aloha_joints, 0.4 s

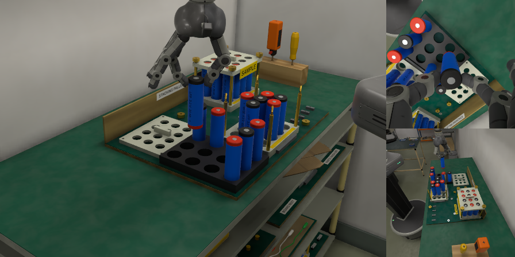R joints -54 24 -15 108 -6 55 -46, 448 347 258, 2 3 -100, 42 91 4, 30, tips 0 -27 175, 30 100 174, 0 26 177, -30 103 173. Torso joints 838. Base. Camera -393 843 623, 77 -45 -45, -50 -87 2
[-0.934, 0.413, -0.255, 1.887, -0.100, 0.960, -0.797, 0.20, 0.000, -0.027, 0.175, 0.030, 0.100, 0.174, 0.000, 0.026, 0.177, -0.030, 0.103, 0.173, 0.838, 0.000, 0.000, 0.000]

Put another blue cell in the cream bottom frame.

[-0.856, 0.308, -0.326, 1.904, -0.137, 1.075, -1.001, 0.10, 0.000, 0.001, 0.164, 0.030, 0.094, 0.176, 0.000, -0.014, 0.158, -0.030, 0.108, 0.170, 0.838, 0.000, 0.000, 0.000]
